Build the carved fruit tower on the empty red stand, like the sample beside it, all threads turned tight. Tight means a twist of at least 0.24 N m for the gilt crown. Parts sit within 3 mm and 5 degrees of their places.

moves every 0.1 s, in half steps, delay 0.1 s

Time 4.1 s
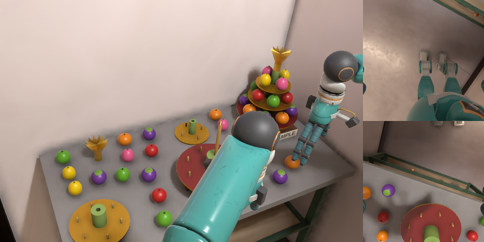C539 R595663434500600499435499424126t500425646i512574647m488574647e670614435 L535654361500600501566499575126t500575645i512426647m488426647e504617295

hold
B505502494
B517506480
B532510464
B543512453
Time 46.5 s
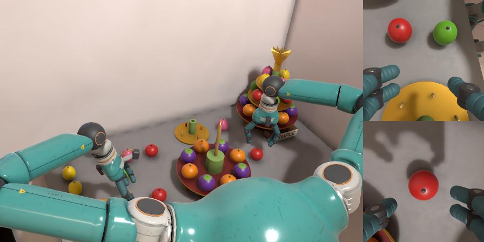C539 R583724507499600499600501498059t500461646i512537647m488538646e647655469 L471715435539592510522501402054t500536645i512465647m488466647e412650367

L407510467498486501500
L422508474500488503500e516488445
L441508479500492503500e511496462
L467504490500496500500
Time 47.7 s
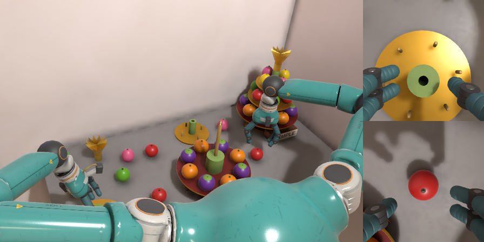C539 R583724507499600499600501498059t500461646i512537647m488538646e646655469 L449723428537592514532501405054t500536645i512465647m488466647e416645349

L500538500t500488500i500511500m500511500
L499526498t500497500i500503500m500503500
L502514499t500487497i500511498m500511498
Lt500501500i500505500m500505500
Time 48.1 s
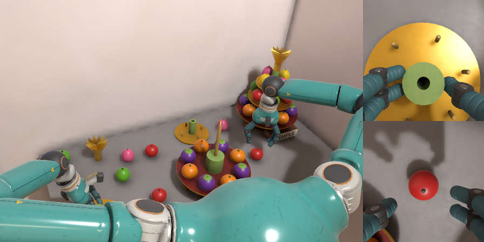C539 R583724507499600499600501498059t500461646i512537647m488538646e646655469 L449731427537592514532501405041t500529645i512472647m488472647e415647352

Lt500489497i500509498m500509498
Lt500477492i500517495m500517495
Lt500468486i500523492m500523492
L498498501t500470487m500522492
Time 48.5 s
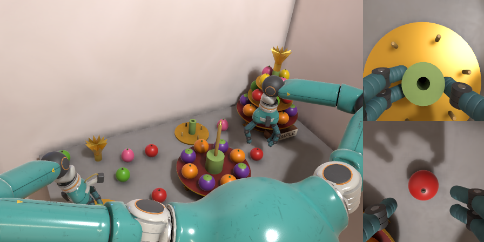C539 R583724507499600499600501498059t500461646i512537647m488538646e646655469 L450731427537592514532501405033t500525644i512475646m488476646e415647352

L498488501i500524491m500523492
L501474502500498500500t500472488i500523492m500522492
L508462507500494500500t500473489i500522492m500521493
L515452513500488500500t500474490i500522493
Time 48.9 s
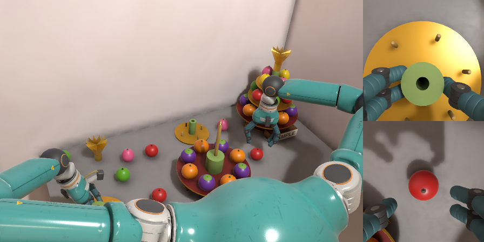C539 R583724507499600499600501498059t500461646i512537647m488538646e646655469 L450727428537592514534501406033t500525644i512475646m488476646e415646351

L527446529500480500500i500521493m500520493
L540444543500472500500
L549444551500468500500t500475490
L555442556500466500500m500519494
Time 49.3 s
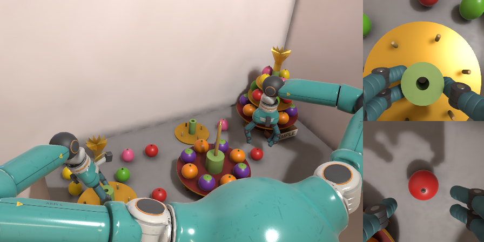C539 R583724507499600499600501498059t500461646i512537647m488538646e646655469 L457716435534592520549501413033t500525644i512475646m488476646e415646352

L558442559499464498500t500476491i500520493
L558442559499462498500
L556442560500462500500
L557442562502464499500e503500593
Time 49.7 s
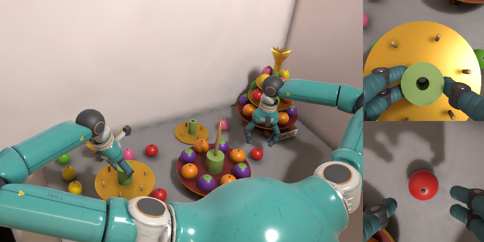C539 R583724507499600499600501498059t500461646i512537647m488538646e646655469 L469703448527592528571500429033t500525644i512475646m488476646e412648366

L559444561502464499500e511492597
L558444559500462500500e520488603
L559444561500462500500e530484605
L559442561500464500500e542474601
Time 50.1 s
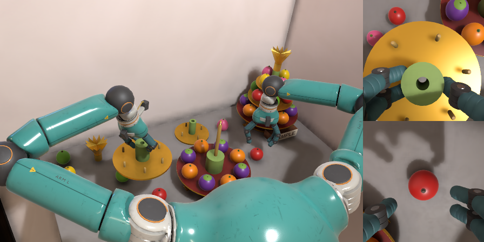C539 R583724507499600499600501498059t500461646i512537647m488538646e646655469 L482690461519592535587500451033t500525644i512475646m488476646e415647388

L559442561500464500500e553466596
L559442561502464499500
L556444560502464499500
L556444560500464500500
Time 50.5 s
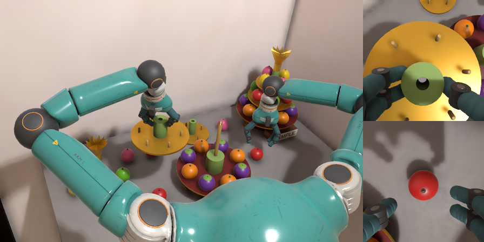C539 R583724507499600499600501498059t500461646i512537647m488538646e646655469 L495677475509592538597500477033t500525644i512475646m488476646e426641410

L559444561500464500500
L559444561502464499500
L556444560502464499500
L554446557500466500500
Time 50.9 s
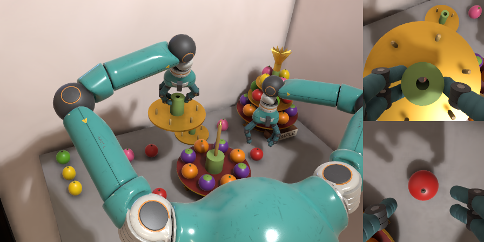C539 R583724507499600499600501498059t500461646i512537647m488538646e646655469 L508665488499592539600499504033t500525644i512475646m488476646e444633425

L546454548501472502500
L535466536503480500500
L519482521502488499500
hold
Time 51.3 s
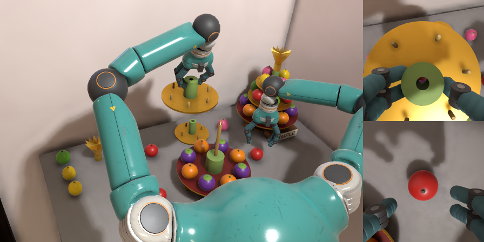C539 R583724507499600499600501498059t500461646i512537647m488538646e646655469 L517656497492592538597499523033t500525644i512475646m488476646e463626433

hold
hold
L521500481e506488495
L544500462
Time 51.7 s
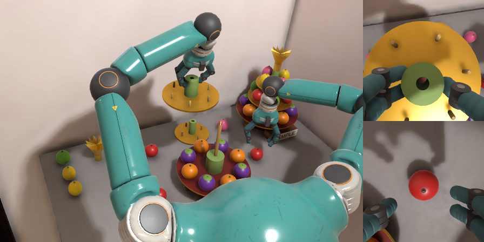C539 R583724507499600499600501498059t500461646i512537647m488538646e646655469 L517656497491592538597499524033t500525644i512475646m488476646e464626433

L562500446
L570502439
L564506446498500501500
L555510453
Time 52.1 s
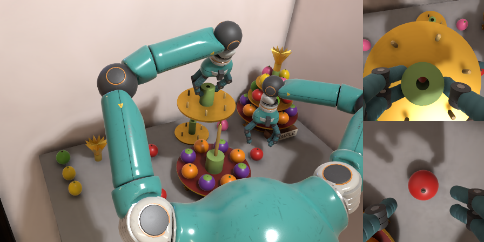C539 R583724507499600499600501498059t500461646i512537647m488538646e646655469 L531657485491592538597499524033t500525644i512475646m488476646e469622433

L544512462
L533514470
L521518481
L513522490
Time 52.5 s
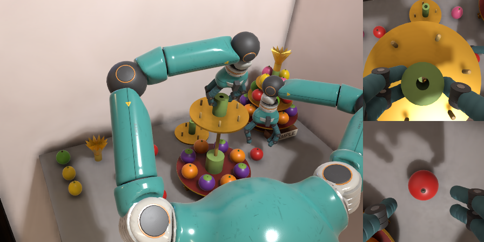C539 R583724507499600499600501498059t500461646i512537647m488538646e646655469 L540660478491592538597500524033t500525644i512475646m488476646e474621433

L505526496
L502526499
L500526500
L500528500
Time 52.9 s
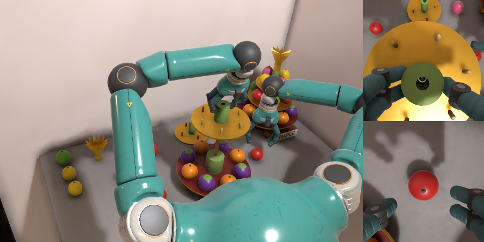C539 R583724507499600499600501498059t500461646i512537647m488538646e646655469 L541666477491592537597500524033t500525644i512475646m488476646e475623435

L500536500
L500546500
L500558500
L500566500
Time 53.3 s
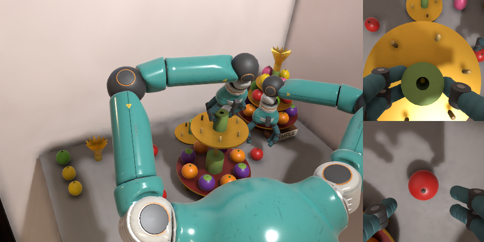C539 R583724507499600499600501498059t500461646i512537647m488538646e646655469 L541675477491592538597500524033t500525644i512475646m488476646e474626437

L499568498e494524512
L499566498e494526512
L500564500e498530514
L500562500e500528513
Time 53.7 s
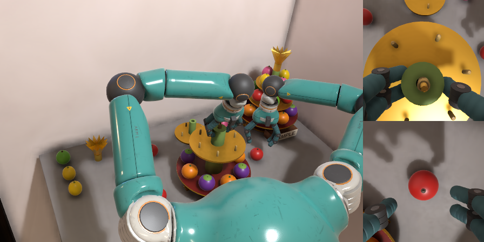C539 R583724507499600499600501498059t500461646i512537647m488538646e646655469 L541690477491592538597500524033t500525644i512475646m488476646e472632440

L500548500e500522510
L500532500e500516507
L500518500e498504501
hold
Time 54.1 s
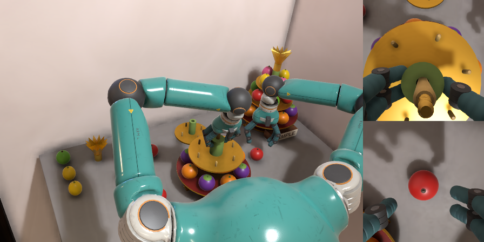C539 R583724507499600499600501498059t500461646i512537647m488538646e646655469 L541699477491592538597500524033t500525644i512475646m488476646e472638442

hold
hold
hold
hold
R500524500 L500502500t500488497i500510498m500509498
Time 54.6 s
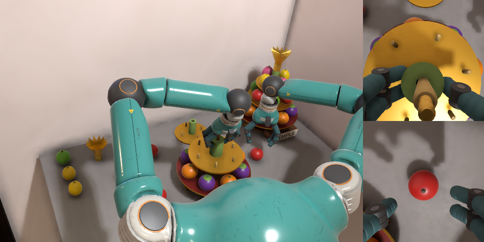C539 R583724507499600499600501498059t500461646i512537647m488538646e646655469 L541700477491592538597500524033t500525644i512475646m488476646e473638442

R500548500 L500504500t500500499i500501500m500501500
R500556500 L500504500t500501500i500499500m500499500
R500552500t500504500i500496500m500496500 Lt500502500i500497500m500497500
R499542498t500505500i500495500m500495500e492508506 Lt500503500i500496500m500496500
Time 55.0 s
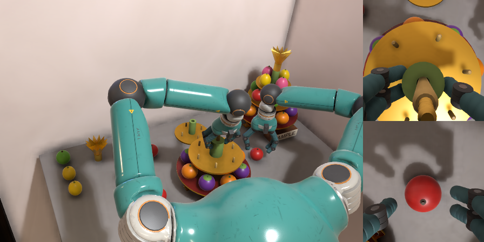C539 R583733507499600499600501498059t500461646i512537647m488538646e646658470 L541700477491592537597500524037t500528645i512473647m488474646e473638442

R500530500t500505500i500495500m500495500e495506504 Lt500506500i500493500m500492500
R500514500t500505500i500495500m500495500 Lt500506500
Rt500505500i500495500m500495500 L500500500
Rt500501500i500499500m500499500 L500486500t500502501
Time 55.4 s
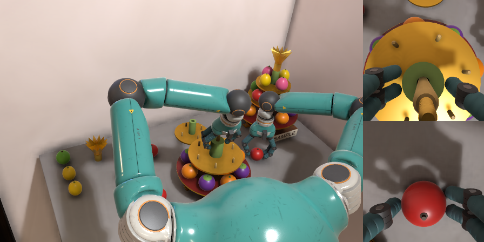C539 R583739507499600499600501498046t500468646i512531647m488531647e645660471 L541700477491592538597500524051t500534645i512467647m488467646e473638442

Rt500509498i500493499m500494499 L500474503t500504501i500496500m500496500
Rt500519494i500486496m500487497 L492466513497496500500
R500498500t500525491i500480494m500481495 L483468531494492499500t500503500
R500490500t500521493i500482495m500483496 L468486554490486497500
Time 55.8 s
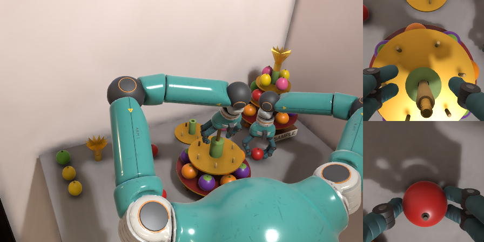C539 R583739507499600499600501498042t500471645i512530646m488530646e645660471 L540694479490593536597500526057t500537646i512464647m488464646e472636441

R498476501t500520494 L451506568489484496500
R498462501t500519495i500484496m500485496 L427526553489482496500
R493450498t500517495i500485496 L409536529489480496500
R478440491i500485497m500487497 L401538505489480496500
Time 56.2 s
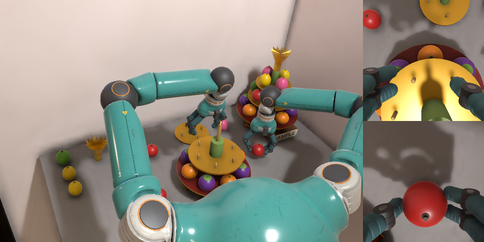C539 R583732507499600500600501498042t500471645i512530646m488529646e646659470 L527697491489596527592500538059t500539646i512463647m488463646e468640442

R460434487t500516496i500486497 L400538488491480494500
R447434483t500515496m500488497 L401540480490480493500
R436434478i500487497e459474516 L402540474490480493500
R429436476t500515496e451470518 L403540471490480493500
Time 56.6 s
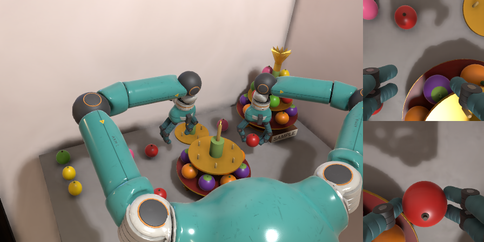C539 R573718504499600500600501498042t500471645i512530647m488529646e642654471 L505706488491598517585499552059t500539646i512463647m488463646e451646436

R425438474e442472519 L403540468490480493500
R423442475t500514496i500488497m500489497e442474516 L403540468490480493500
R423442475 L403538468490480493500
R425444474 L403538468488480491500
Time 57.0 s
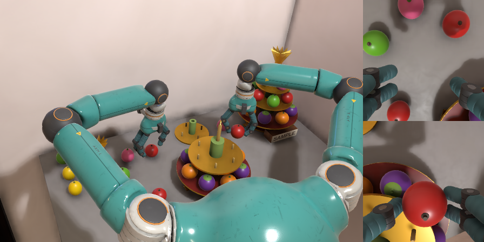C539 R557705499499600499600501498042t500470645i512530647m488529646e630648475 L483715482494599509576499565059t500539646i512463647m488463646e435651425

R429446476 L408536472491482492500e450510445
R440456480 L423530475494484492500
R453466485 L441522479494488495500
R476482491 L469512489496494498500
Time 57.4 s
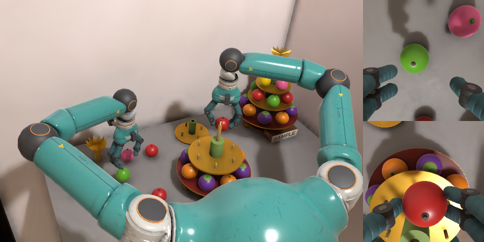C539 R542694494499600499600500498042t500470645i512530647m488529646e616643478 L465722476500600502567499574059t500539646i512463647m488463646e424654413

L490504497
R501500502
hold
R500504500 L500504500
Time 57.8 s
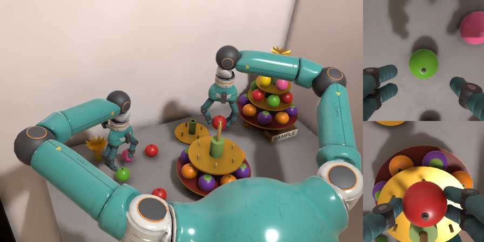C539 R540692493499600499600501498042t500470645i512530647m488529646e613642478 L462723475500600501566499575059t500539646i512463647m488463646e423655411

R500522500 L500524500
R498542501 L500546500500498500500
R498552501 L500554500
R500550500t500511497i500490498m500491498e505514504 L500552500t500496500i500504500m500504500
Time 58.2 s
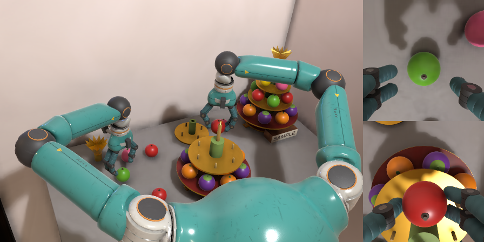C539 R540699493499600499600501498042t500470645i512530647m488529646e614644478 L462729475500600501565499576059t500539646i512463647m488463646e423657412

R502540499t500504499i500497499m500497499 L502542499t500495500i500505500m500505500
R502528499t500499500i500501500m500501500 L500530500t500495500i500505500m500505500
R500516500t500498500i500502500m500502500 L500516500t500495500i500505500m500505500
Rt500497500i500503500m500503500 Lt500495500i500505500m500505500
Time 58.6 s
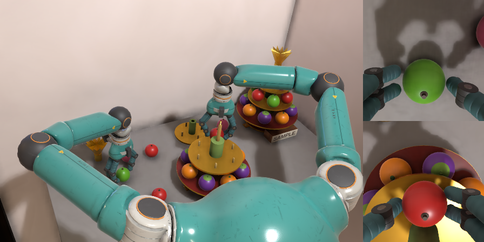C539 R540707493499600499600501498045t500469645i512531647m488530646e614647479 L462738475500600501565499576049t500534646i512468647m488468647e423661413

Rt500496500i500504500m500504500 Lt500496499i500503499m500503499
R500496500t500496500i500504500m500504500 L500498500t500487497i500510498m500510498
R500488500 L500488500t500478493i500516496m500516496
R500476500 L501474502t500477492i500517495m500517495
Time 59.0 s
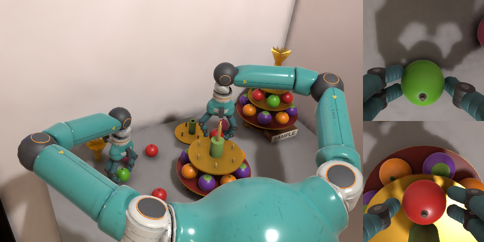C539 R540706493499600499600501498053t500465645i512535647m488534646e614647479 L462738475500600501565499576042t500530645i512471646m488471646e423661413

R502464503500498500500 L510462503t500479493i500517496m500517496
R506456511503496500500 L524454505500498500500t500482494i500516496m500515496
R520466530506492501500 L544450509500496500500t500483495i500514497m500514497
R536484553507488500500t500504500i500496500m500496500 L564448514500496500500t500484496m500513497
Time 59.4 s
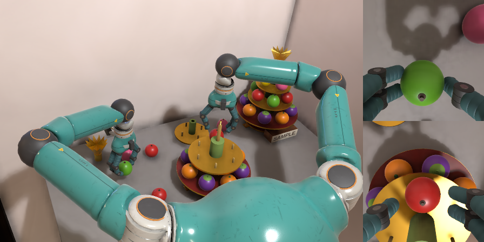C539 R541698495499600501600501501054t500464645i512535647m488535646e614644478 L466729475500600501565499576041t500529645i512471646m488471646e423658413

R546504570510484500500t500505500i500495500 L579446518500494500500t500485496i500513497e538472544
R549518578511482502500i500495500m500496500 L585446519500492500500
R551526577511482502500t500504500i500495500m500496500 L586446517499494498500t500486496i500512497m500512497
R551530577512482503500t500504500i500495500m500496500 L586448517499494498500
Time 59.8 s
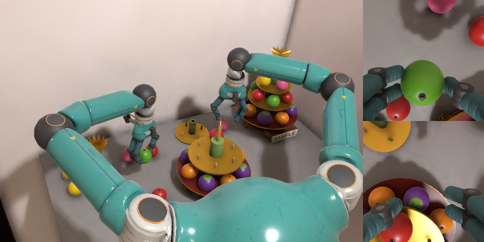C539 R553701513497600509599501515045t500469645i512530647m488531646e622647478 L486716479501600501561499580042t500529645i512471646m488471646e434652424

R548530576512482503500t500504500i500496500m500496500 L587448519500494500500m500511498
R546530570511484502500t500503500 L589448518500494500500
R539526558511486502500t500512497i500491498m500491498 L589448518500492500500
R530520545508490501500t500502500i500498500m500498500 L587448519500492500500e571470537
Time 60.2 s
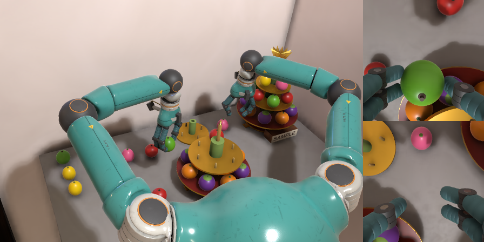C539 R563707528494598517596501527033t500475645i512525646m488526646e628652477 L505704483501600501556499583042t500529645i512471646m488471646e447647434

R517510525t500498501i500501501m500501501e506502498 L587450519500494500500t500487497i500511498e575468533
R505504506i500504501m500503501 L582452518500494500500
L569458515502496499500
L550472510502496499500
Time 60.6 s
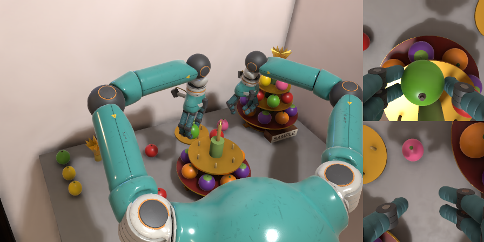C539 R565708532493598518596501529035t500474645i512525647m488526646e629652477 L521694486500600500553499585042t500530645i512471647m488471646e460642439

Rt500499500 L528484507
Lt500488497i500510498m500510498
L500500500m500509498
Li500509498
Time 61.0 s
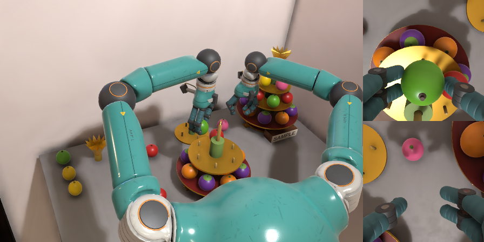C539 R565708531494598518596501529036t500473646i512526647m488526646e629652477 L527692487501600501552499586042t500530645i512471647m488471646e467640441

L500504500
L500522500
L499542498
L499550498498500501500
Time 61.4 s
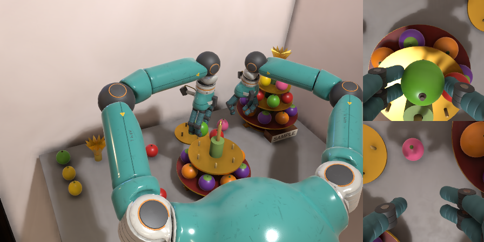C539 R565708531493598518596501529036t500473646i512526647m488526646e629652477 L527695487501600501552499586042t500530645i512471647m488471646e466641442

L500550500t500491498i500507498m500507498
L500540500t500497500i500502500m500502500
L500528500t500501500i500499500m500499500
L500514500t500502500i500498500m500498500
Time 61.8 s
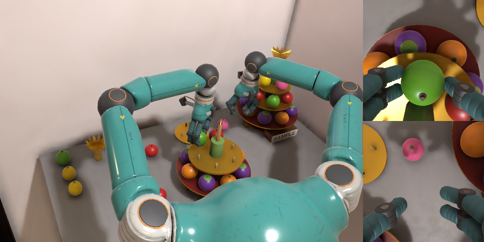C539 R565708531493598518596501529036t500473646i512526647m488526646e629652477 L527705487500600500552499586043t500531646i512470647m488470647e465646443

Lt500503500i500497500m500497500
Lt500504500i500496500m500496500
L500498500t500504500i500495500m500496500
L500488500t500503500
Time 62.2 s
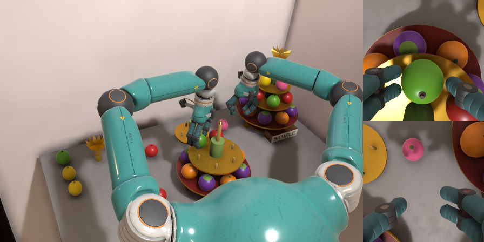C539 R565708531493598518596501529036t500473646i512526647m488526646e629652477 L527706487500600500552499586052t500535646i512466647m488466647e465647443

L498478501t500503500i500496500m500496500
L486474505500504500500m500497500
L470476513500510500500t500502500
L448494524500516500500
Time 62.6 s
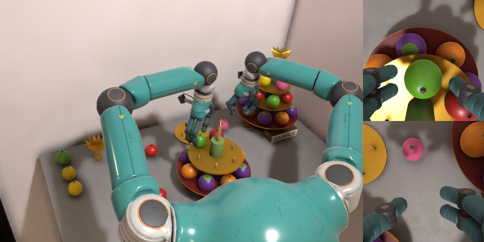C539 R565708531493598518596501529036t500473646i512526647m488526646e629652477 L525701488500600500554499584058t500538646i512463647m488463646e465645443

L431516532500522500500
L419530536500526500500
L413534538500528500500
L413538538500528500500
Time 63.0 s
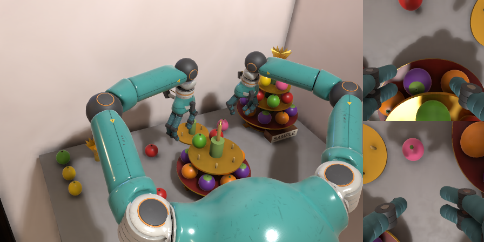C539 R565708531493598518596501529036t500473646i512526647m488526646e629652477 L509705495501600500567499574059t500538646i512463647m488463646e458649441

L416544539500530500500
L419548536501528502500
L429552532503526500500
L448552524502524499500
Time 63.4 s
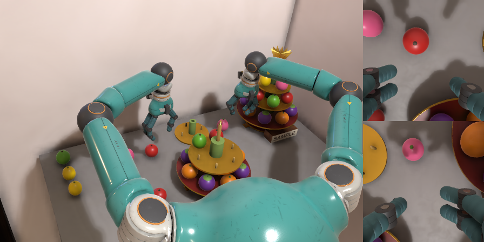C539 R565708531493598518596501529036t500473646i512526647m488526646e629652477 L491715504500600500582499558059t500538646i512463647m488463646e452656439

L468548514500518500500
L488528507501510502500
hold
L500500500
